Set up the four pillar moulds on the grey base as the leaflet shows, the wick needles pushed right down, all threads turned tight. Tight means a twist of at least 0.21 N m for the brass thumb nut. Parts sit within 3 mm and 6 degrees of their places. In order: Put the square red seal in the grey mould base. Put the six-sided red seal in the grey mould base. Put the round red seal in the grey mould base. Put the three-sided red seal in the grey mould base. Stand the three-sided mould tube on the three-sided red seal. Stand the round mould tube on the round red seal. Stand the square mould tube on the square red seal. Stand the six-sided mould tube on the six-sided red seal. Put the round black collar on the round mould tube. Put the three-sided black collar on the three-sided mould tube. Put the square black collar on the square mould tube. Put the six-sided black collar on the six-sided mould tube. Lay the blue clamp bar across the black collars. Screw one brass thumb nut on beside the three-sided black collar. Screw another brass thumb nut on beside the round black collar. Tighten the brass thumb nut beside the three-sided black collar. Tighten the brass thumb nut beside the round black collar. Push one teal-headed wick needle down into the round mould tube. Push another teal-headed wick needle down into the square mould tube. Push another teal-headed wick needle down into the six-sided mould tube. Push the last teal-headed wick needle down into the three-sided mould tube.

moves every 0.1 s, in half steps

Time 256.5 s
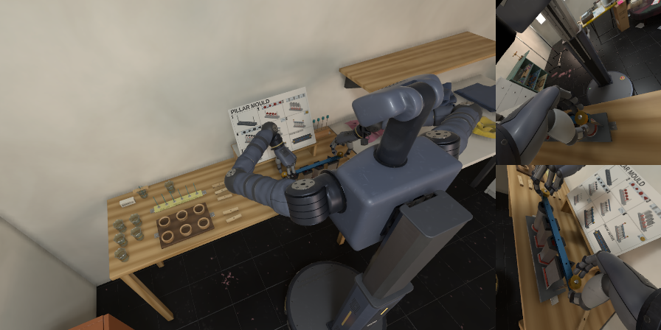C546 R597733484500600500408500538034t515523624i524571625m506571626r490540565l478539559e693662455 L526733455500600500431500572031t516476624i524430625m507430625r490460566l478461559e478685406

hold
hold
hold
Rt500505500i500495500m500494499
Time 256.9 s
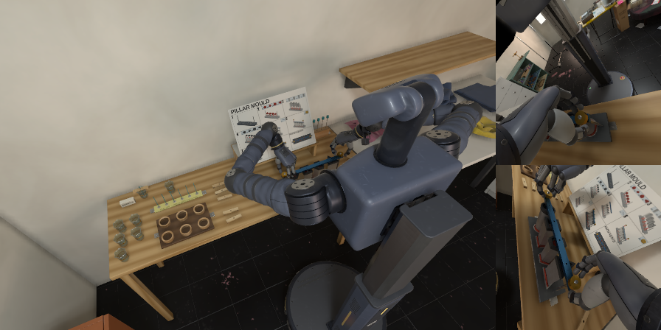C546 R597733484500600500407500537033t515523624i524571625m506571626r490540566l478539559e693661455 L526733455500600500431500572031t516476624i524430625m507430625r490460566l478461559e478685406

Ri500491500
R500500500i500497500m500494499
Rt500501500i500496500m500495500
Rt501510498i499497499m500496499r500500499
R500500500500502500500t502522493i499491497m500492496r500500497l501501498
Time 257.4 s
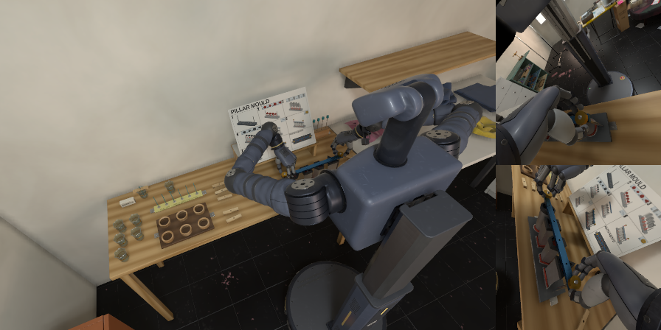C546 R597733484500600500407500537024t515527624i524566625m506564625r490540566l478539559e693661455 L526733455500600500431500572031t516476624i524430625m507430625r490460566l478461559e478685406

R501502498500520500500t502523492i498490497m500492496
R501500498500540500500t502520494i499491498r500500497l501501497
R498498499500550500500t503521493i498489497m499490497r500500497
R498500499500548500500t506524492i498487496m499488496l500500498
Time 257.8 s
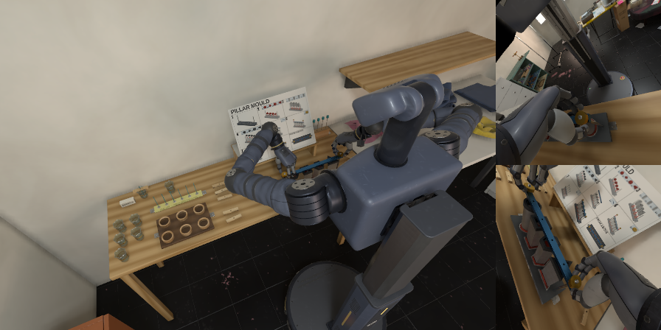C546 R597733484500600500419500559020t511530623i524565625m506564624r490540562l479540556e693664454 L526733455500600500431500572031t516476624i524430625m507430625r490460566l478461559e478685406

R499500502500532500500t508526491i498486496m499487495r500500497l500500498
Rt511526491i498487496l500500498
Rt512524491i497489496m500489495r500500497l500501498
Rt513522493i497490497m500490496l500501498
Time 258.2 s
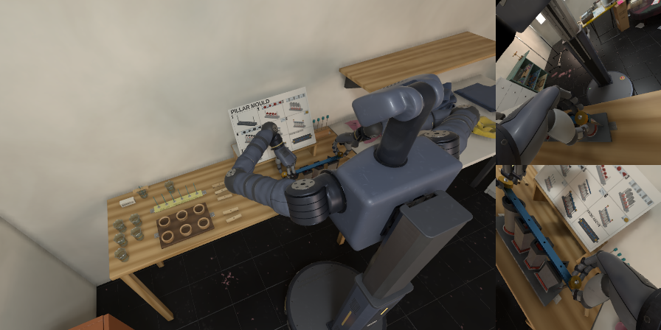C546 R597733484500600500428500569019t509530623i525564625m506563625r490540559l479541553e692665454 L526733455500600500431500572031t516476624i524430625m507430625r490460566l478461559e478685406

R500500500500504500500t513520494i497492497m500492496r500501498l500501498
R500500500500522500500t514519495m499492497r500501498l500501498
R500500500500542500500t513518495
R500500500500552500500i498492498m499492497r499501499e478518516
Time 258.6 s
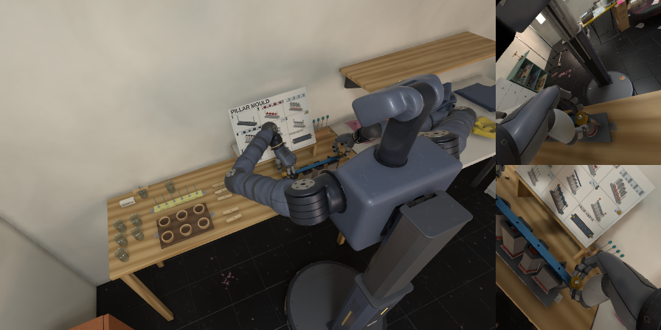C546 R597733484500600500443500582021t513528624i524564625m506564625r490541557l478542551e691667455 L526733455500600500431500572031t516476624i524430625m507430625r490460566l478461559e478685406

R502500501501550498500
R500498500500530500500
Rt510519494i498490497r500502499
R496500498500502500500
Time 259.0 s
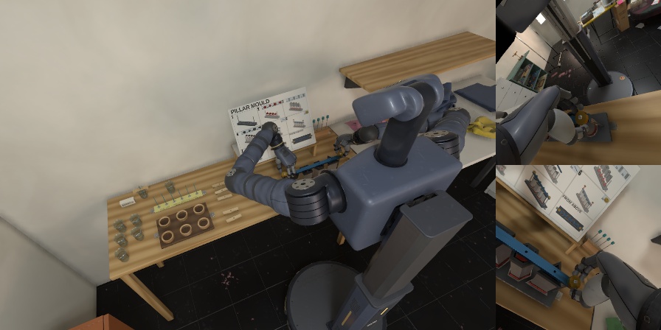C546 R597733484500600500459500591020t513529624i524565625m506562624r490543556l478542551e688670457 L526733455500600500431500572031t516476624i524430625m507430625r490460566l478461559e478685406

hold
R496500498500504500500
R496500498500522500500
R496500498498540499500
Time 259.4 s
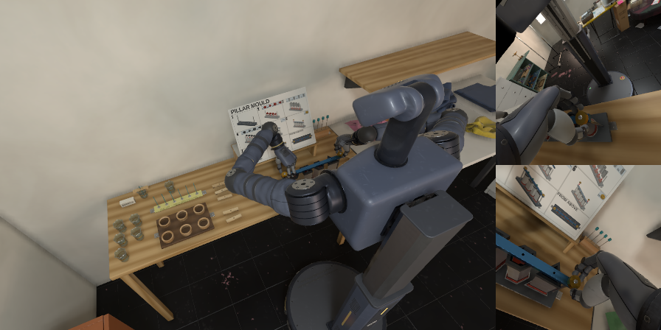C546 R597733484500600500469500595020t512529624i524565625m506562624r490543556l478542551e686671458 L526733455500600500431500572031t516476624i524430625m507430625r490460566l478461559e478685406

R496500498498550499500
R495500497500548500500t512519494m500495498
R493498496500530500500i498489497m500498500
hold
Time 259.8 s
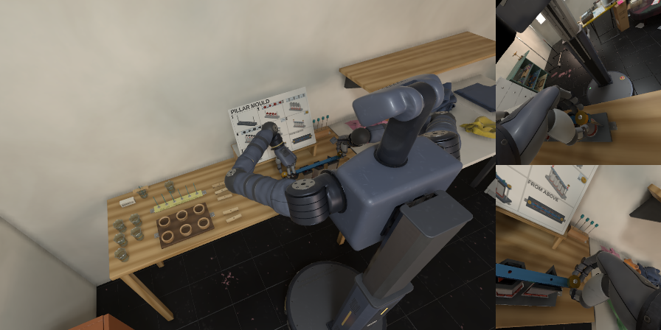C546 R598733484500600500496500600019t514529624i524565625m506561624r490543556l478542551e680676461 L526733455500600500431500572031t516476624i524430625m507430625r490460566l478461559e478685406

R494500499500502500500
Rt511518494
Rt511517495i497490497
Rt508513497i498492498m500498499 L498496499500498500500
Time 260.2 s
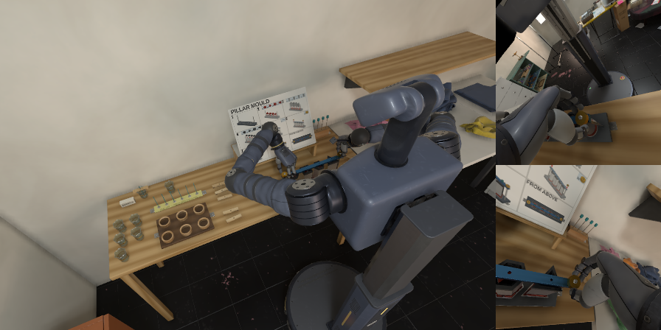C546 R598733484500600501497499600020t514529624i524565625m506561624r490543556l478542551e679676461 L526733455500600500431500572031t516476624i524430625m507430625r490460566l478461559e478685406

Rt503504499i499497499m500499499 L491470495500488500500
Rt500499500i501501500m500501500 L482446491500474500500
Rt500498500i501502500m500502500 L473450486500460500500
Rt501498500i500504500m500504501 L468468483500452500500
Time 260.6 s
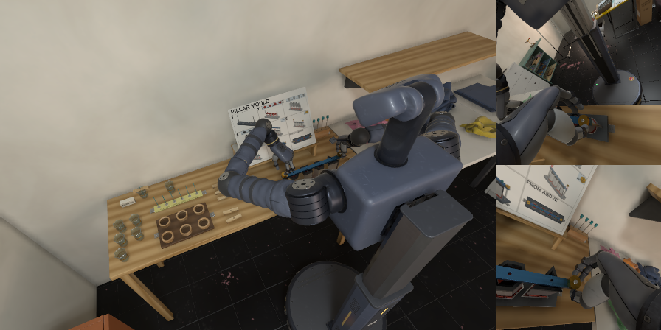C546 R597733484500600501497499600024t513526624i524567625m506563624r490543556l478542551e679676461 L522724453500600500416500555031t516476624i524430625m507430625r490460566l478461559e472683401

Rt501497500i500505500m500505500 L466484483500450500500
R498496499t502497500i500503500m500507501r500498504l501498502 L468490483500448500500
R500474500i500501500m501507500r500499503l501497503 L469494482500448500500
R501450498m501504501r500498507l500499504e500476509 L471496483501450498500
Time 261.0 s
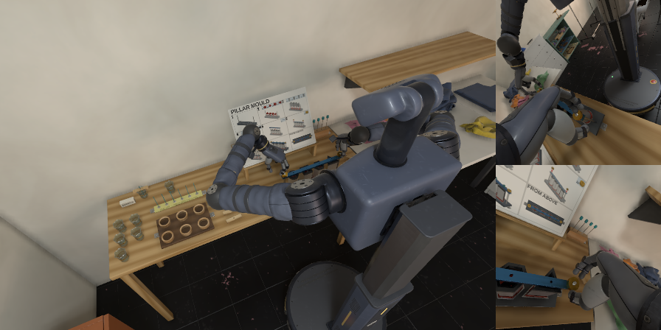C546 R597730484500600500496500600033t515523624i524570625m506571625r490542559l479539553e679676462 L515722449499600500402499519031t516476624i524430625m507430625r490460566l478461559e463683388

R501440498m500501500r500499504l500499503e501470512 L472496484501454498500e469488439
R500444500 L476496485500460500500
R500466500m500499500r500500502l500500502 L486498493500476500500
Rr500500502l500500502 L496500498
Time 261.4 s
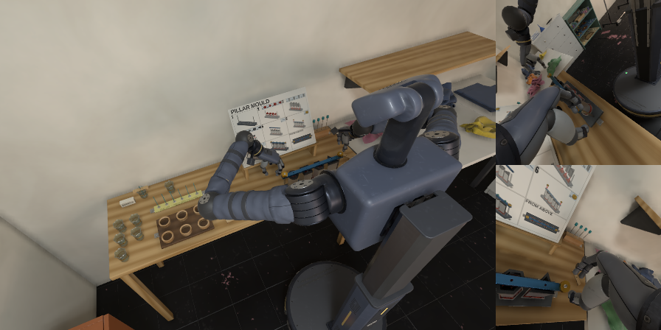C546 R597720483500600500496500600033t515523624i524570625m506571625r490541563l478539556e679671463 L511721447500600500400500495031t516476624i524430625m507430625r490460566l478461559e458681377

R501500503r500500502
R499500502r500500502l501500502
hold
Rl501500502 Le512524502
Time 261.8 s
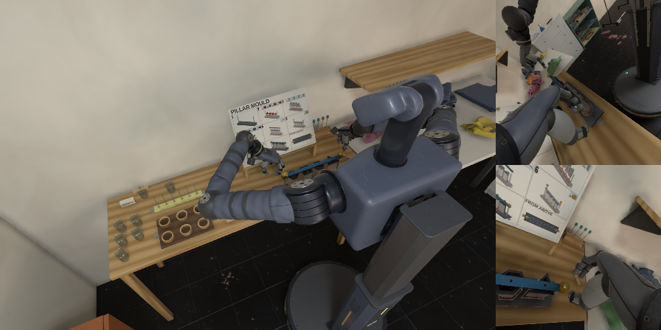C546 R597720484500600500496500600033t515523624i524570625m506570625r490541565l479539559e679671463 L511721447500600500400500495031t516476624i524430625m507430625r490460566l478461559e458681377

Rr500499501 Le524548501
Rl500500501 Le533558501
Le537558506
Le539556507
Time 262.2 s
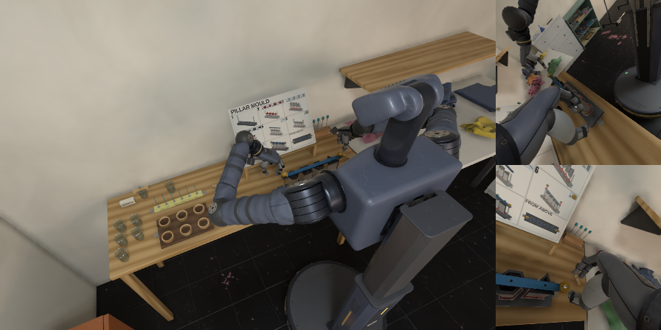C546 R597720484500600500496500600033t515523624i524570625m506570625r490540566l479539560e679671463 L511721447500600500400500495031t516476624i524430625m507430625r490460566l478461559e464692377

L500500500e545556510
Le550554512
Le553552514
Le557550516
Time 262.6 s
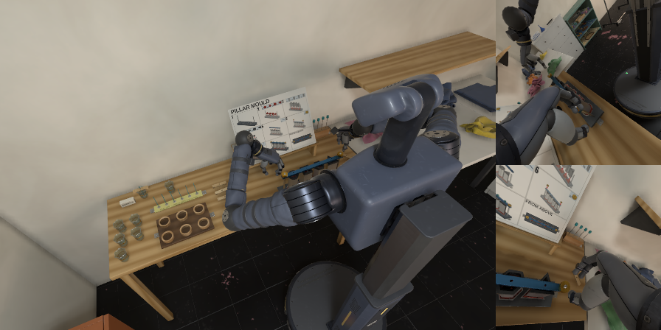C546 R597720484500600500496500600033t515523624i524570625m506570625r490540566l479539560e679671463 L511721447500600500400500495031t516476624i524430625m507430625r490460566l478461559e475704379

Le550540517
hold
hold
hold
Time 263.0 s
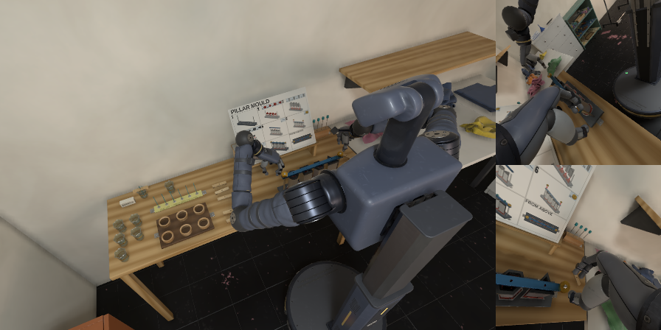C546 R597720484500600500496500600033t515523624i524570625m506570625r490540566l479539560e679671463 L511721447500600500400500495031t516476624i524430625m507430625r490460566l478461559e481710381

R500484500 L489498494500484500500e481492479
R500470500 L479496489500468500500e459482452
R501478498 L472496484500458500500e455480439
L472496481500454500500e471492438
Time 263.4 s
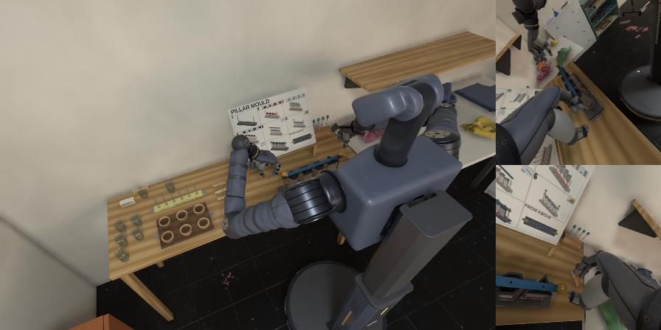C546 R597716484500600500496500600033t515523624i524570625m506570625r490540566l479539560e679669464 L507721444500600500404500471031t516476624i524430625m507430625r490460566l478461559e475707373

L471496483500452500500
L472496485500450500500
R502500501 L472496485500450500500
L471496483500452500500
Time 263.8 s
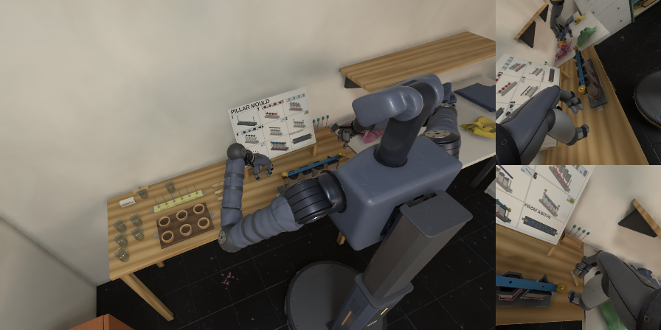C546 R597716484500600500496500600033t515523624i524570625m506570625r490540566l479539560e679669464 L500720441500600500421500438031t516476624i524430625m507430625r490460566l478461559e472707361

L469496482500452500500
L471496483500452500500
L472496485500452500500
R500500500 L472496485500450500500e511508461
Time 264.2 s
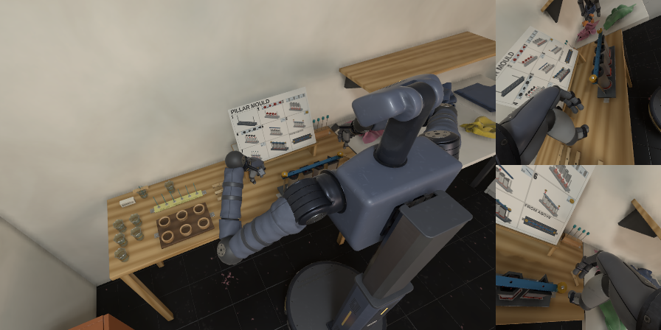C546 R597716484500600500496500600033t515523624i524570625m506570625r490540566l479539560e679669464 L494719437500600500449500414031t516476624i524430625m507430625r490460566l478461559e472707350

L470494484500450500500e514510464
L471496483500452500500
L474496484499458502500
L480496487499468502500
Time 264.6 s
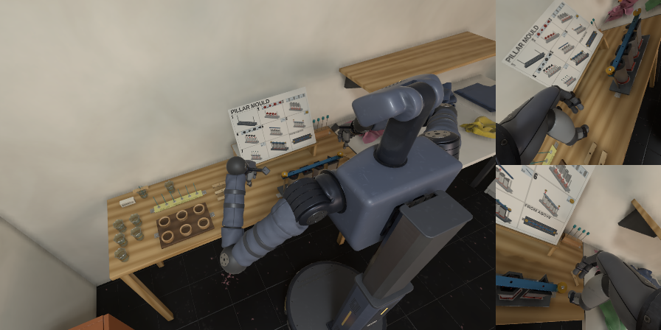C546 R597716484500600500496500600033t515523624i524570625m506570625r490540566l479539560e679669464 L488718434500600500481500402031t516476624i524430625m507430625r490460566l478461559e475709343

L489498494500482500500
L496500500500492500500
hold
hold
L501500498
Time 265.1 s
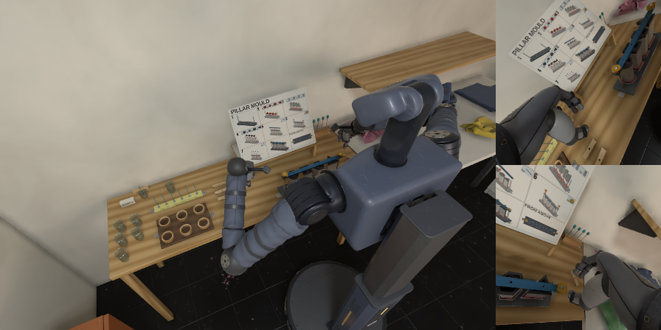C546 R597716484500600500496500600033t515523624i524570625m506570625r490540566l479539560e679669464 L487718434500600500487500401031t516476624i524430625m507430625r490460566l478461559e476709342

hold
hold
hold
B500500505
B500500519
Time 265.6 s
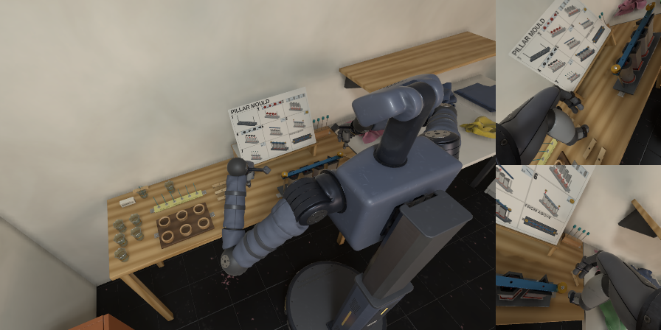C546 R597716484500600500496500600033t515523624i524570625m506570625r490540566l479539560e679669464 L487718433500600500487500401031t516476624i524430625m507430625r490460566l478461559e476709341

L498500499 B500500538
R496498500 B500500552
R494498499 B500500557
B500500552
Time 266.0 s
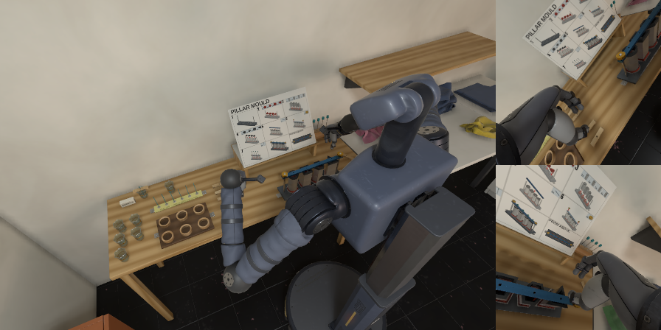C546 R579716484500600500482500598033t515523624i524570625m506570625r490540566l479539560e663669476 L477718418500600500500500400031t516476624i524430625m507430625r490460566l478461559e479709326

L501500498 B500500539
B500500519
R504500501 L503498503
R506502502 L503498505
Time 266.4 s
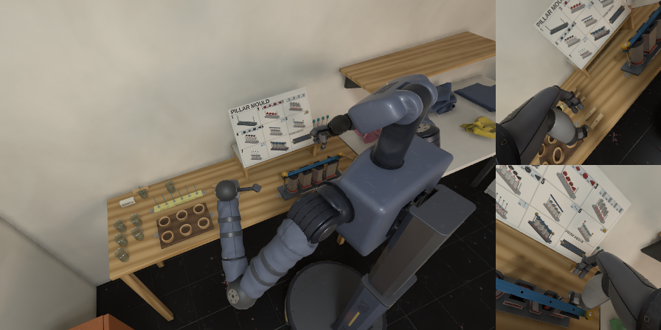C546 R570716482500600500475500597033t515523624i524570625m506570625r490540566l479539560e654669481 L473718409500600500508500400031t516476624i524430625m507430625r490460566l478461559e482709317

hold
R500500500
hold
hold
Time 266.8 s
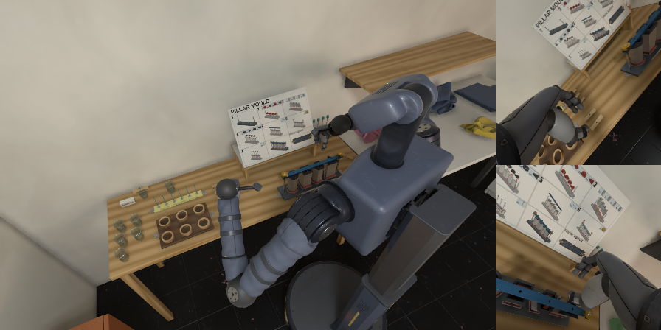C546 R570716483500600500475500597033t515523624i524570625m506570625r490540566l479539560e655669480 L473718410500600500508500400031t516476624i524430625m507430625r490460566l478461559e482709318

hold
R516504544500506503500t500501500i500498500m500499500
R531506588502514507500t500505500i500495500m500495500
R542508610502518510500
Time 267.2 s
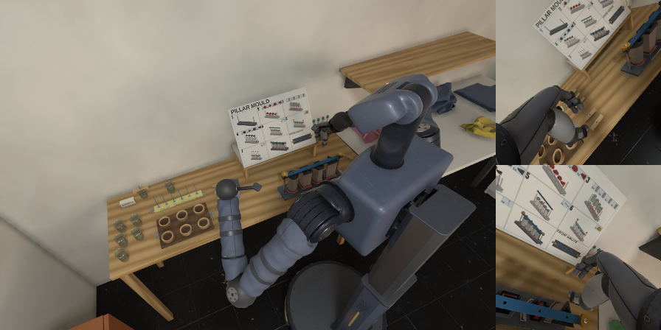C546 R573717492498600501480499598030t515524624i524568625m506569625r490540566l479539560e660668479 L473718410500600500508500400031t516476624i524430625m507430625r490460566l478461559e482709318

R544510617504520511500t500504500i500496500m500495500
R544510619504520511500m500499500
R544508619505518509500t501509498i499495499m500496499r500500498l500500498e525484489
R543508618505518509500t500502500i499499500m500499500r500501500l501500500
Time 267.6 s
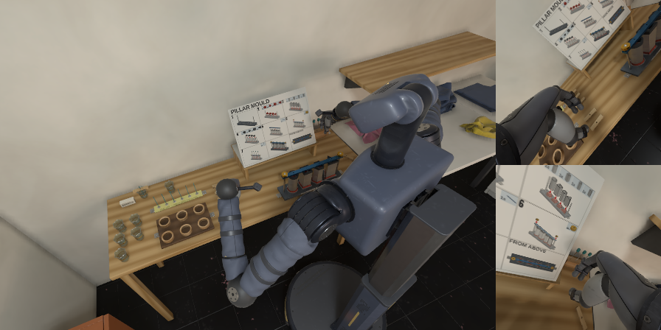C546 R583719517491600504494496600020t515529624i524564625m506565625r490540566l479539559e668664475 L473718410500600500508500400031t516476624i524430625m507430625r490460566l478461559e482709318

R541508620505520509500t501507498i499496499m500496499r500500498l500500499
R544510619505520509500t499497501i500502500m500501500r500500501l500500501
R542510618507520511500
R542510618508520509500m500502501
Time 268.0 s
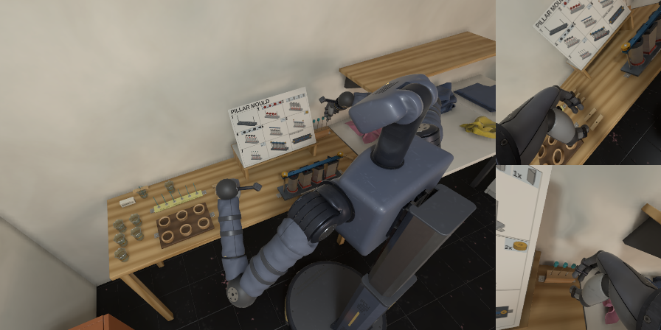C546 R592721544484598509509493599017t515531624i523563625m506563625r490540566l479539559e668665475 L473718410500600500508500400031t516476624i524430625m507430625r490460566l478461559e482709318

R541510617508520509500i500501501
R539512616508518506500t500499500e462508518
R534518606508518506500
R523530573506512505500
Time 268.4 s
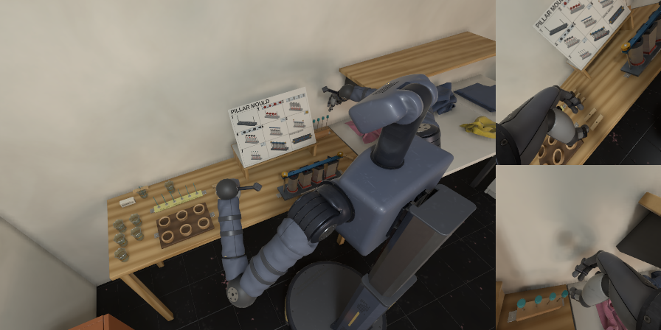C546 R600723569480597516523489597020t515530624i523564626m506564625r490540566l478539560e660667479 L473718410500600500508500400031t516476624i524430625m507430625r490460566l478461559e482709318

R512544536503506503500
R503534513
hold
R498502499
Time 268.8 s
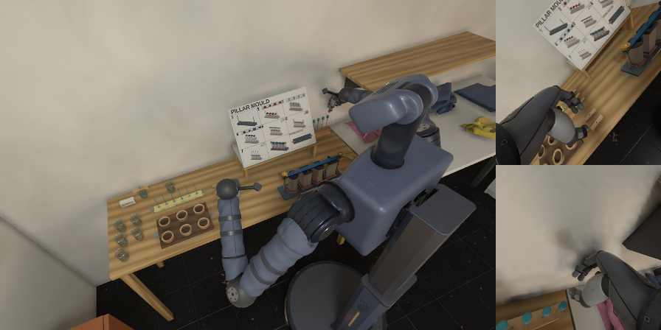C546 R602730574480596517526488596020t515529624i523564626m506564625r490540566l478539560e656670480 L473718410500600500508500400031t516476624i524430625m507430625r490460566l478461559e482709318

hold
hold
hold
R496480489498498499500t500498500i500502500m500502500
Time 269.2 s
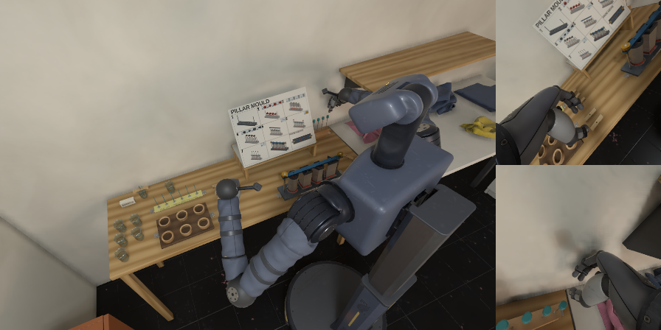C546 R602730573480596517526488596020t515529624i523564626m506564625r490540566l478539560e656671480 L473718410500600500508500400031t516476624i524430625m507430625r490460566l478461559e482709318

R492464472498492496500
R480470442494480492500
R468488416490470487500
R449498417490464484500
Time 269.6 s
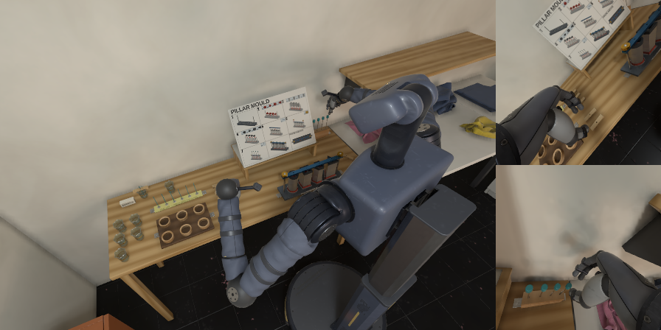C546 R597725559485598510509491599024t515527624i523566626m506566625r490540566l478539560e662667478 L474718410500600500508500400031t516476624i524430625m507430625r490460566l478461559e482709318

R431500436490460481500e484492510
R414500473489458478500e450494523
R407504503491460480500e423500530
R430518512495472488500
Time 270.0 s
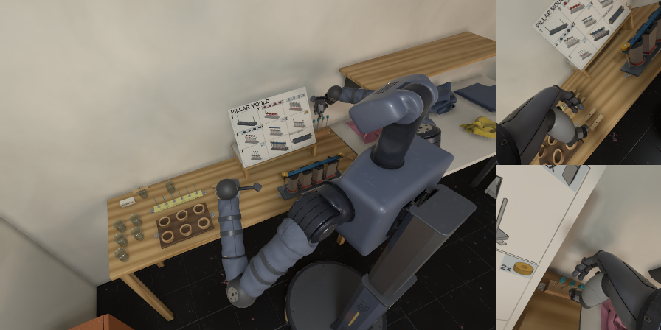C546 R579726554498600501479499598024t515527624i523566626m506566625r490540566l478539560e653667482 L473718410500600500508500400031t516476624i524430625m507430625r490460566l478461559e482709318

R461528509498486493500
R489524504
R499510502500498500500
hold
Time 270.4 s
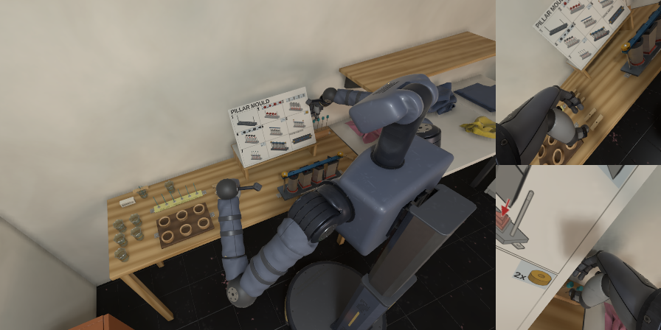C546 R577729555500600500475500597024t515527624i523566626m506566625r490540566l478539560e647668483 L474718410500600500508500400031t516476624i524430625m507430625r490460566l478461559e482709318

R498500499
hold
hold
hold
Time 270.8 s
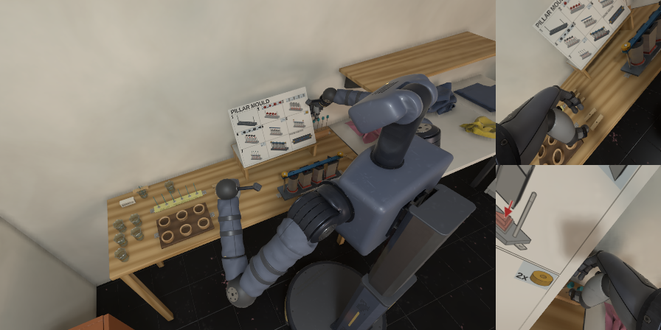C546 R576730555500600500475500597024t515527624i523566626m506566625r490540566l478539560e647669483 L473718410500600500508500400031t516476624i524430625m507430625r490460566l478461559e482709318

hold
R500500500
hold
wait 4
R502514501
